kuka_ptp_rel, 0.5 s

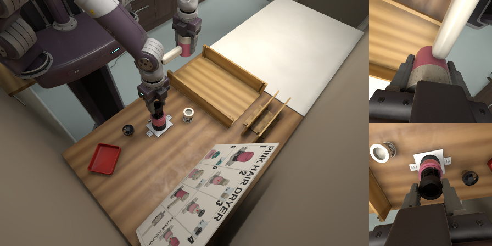R joints -30 32 16 90 -1 41 30, 435 26 999, 0 -1 -100, 0 -100 1, 42. L joints 19 4 20 122 -1 34 -97, 334 284 1054, 0 1 -100, -98 -19 0, 58. Torso joints 769. Base. Camera 752 -204 1551, -31 39 -87, 73 68 5

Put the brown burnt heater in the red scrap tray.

R: PTP_REL {A1 8.67, A2 -10.33, A3 2.20, A4 10.23, A5 -0.07, A6 -2.15, A7 -8.61}
R: GRIP(36.5)
L: GRIP(48.4)
